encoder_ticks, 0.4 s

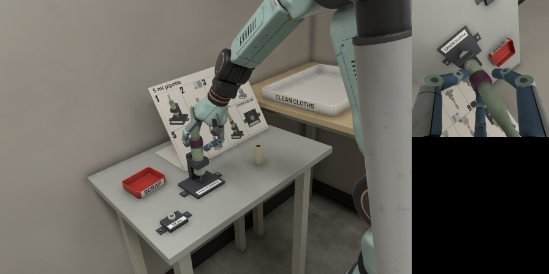R joints 12 2 117 37 28 -59, 487 -37 917, 47 15 -87, 83 27 49, 50, tips 0 -33 146, 28 17 147, -28 16 147. Torso joints 132. Base. Camera -106 541 1351, 62 -64 -46, -75 -65 -10
2181,2072,3379,2465,2363,1381,50,0,-33,146,28,17,147,-28,16,147,132,0,0,2048

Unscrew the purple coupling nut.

2087,2053,3402,2008,2268,2122,50,0,-33,147,29,17,147,-28,17,147,132,0,0,2048
